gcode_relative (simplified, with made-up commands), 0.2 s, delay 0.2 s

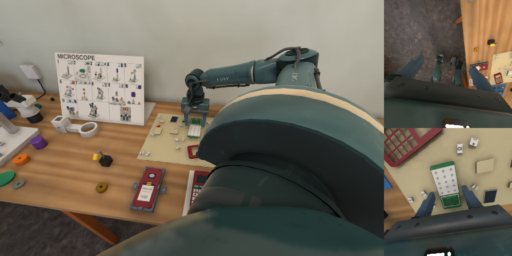R 354 -524 816, -1 0 -100, 90 43 -1, 65. L 471 96 1120, 0 0 -100, 0 -100 0, 110. Base. Head -57 43. Camera 74 -69 1286, 40 -61 -68, -84 -55 0

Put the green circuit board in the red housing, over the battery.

T1 G91 G1 X0.3 Y-0.7 Z-3.8
